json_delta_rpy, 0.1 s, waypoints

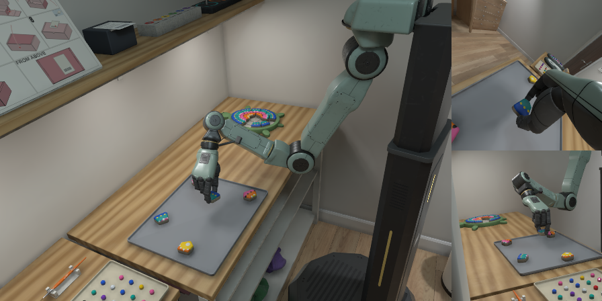R 435 369 81, -2 6 -100, -35 94 6, 25, tips 19 25 148, 20 84 150, 8 54 76, -14 51 68. Base. Camera -294 1056 893, 57 -62 -53, -77 -63 -9

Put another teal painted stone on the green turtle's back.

{"arm": {"position": {"x": 22.7, "y": -83.6, "z": 2.8}, "rotation": {"roll": 0.1, "pitch": 0.5, "yaw": -11.5}, "grip": 0.08, "thumb": {"thumb_x": 1.0, "thumb_y": 16.6, "thumb_z": -3.1}, "index": {"index_x": 2.3, "index_y": -15.9, "index_z": -3.1}, "middle": {"middle_x": 0.0, "middle_y": -0.2, "middle_z": 0.1}, "ring": {"ring_x": 0.0, "ring_y": -0.2, "ring_z": 0.1}}, "base": {"forward": 0.6, "left": 0.0, "turn_left": 0.0}}
